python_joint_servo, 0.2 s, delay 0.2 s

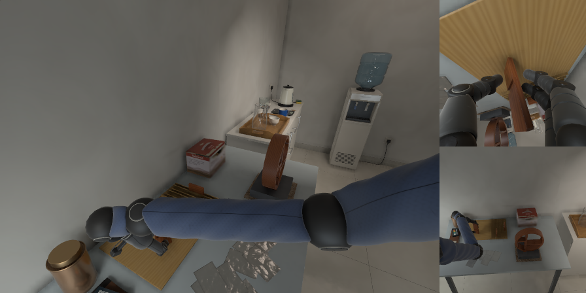R joints 24 27 -15 72 -13 -104 57, 776 -594 64, -19 -55 -81, 75 -61 24, 39, tips 0 -31 176, 15 30 178, -15 30 178. Torso joints 913. Base. Camera 509 -146 657, 11 -89 -45, -99 -12 0
arm.servo_j([0.413, 0.475, -0.258, 1.252, -0.228, -1.811, 0.992])
arm.gripper.move(0.039)
arm.move_thumb(0.000, -0.031, 0.176)
arm.move_index(0.015, 0.030, 0.178)
arm.move_middle(-0.015, 0.030, 0.178)
torso.move(0.913)
base.move(0.000, 0.000, 0.000)

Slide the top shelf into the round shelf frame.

arm.servo_j([0.274, 0.583, -0.274, 1.525, -0.189, -1.657, 1.065])
arm.move_middle(-0.015, 0.030, 0.179)
